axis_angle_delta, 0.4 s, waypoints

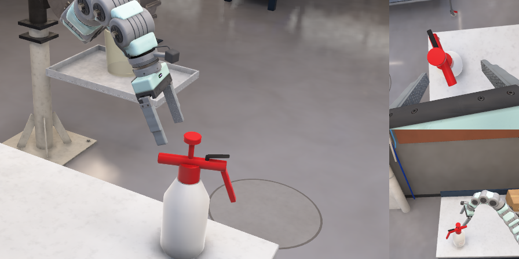R 672 259 371, 13 39 -91, 95 -31 0, 110. Base. Camera 1801 238 977, -88 6 -47, 2 100 8

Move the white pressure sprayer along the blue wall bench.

position: -3.4 -0.4 -1.6; rotation: 0.35 -0.07 0.94 3.3
base: 0.0 0.0 0.0
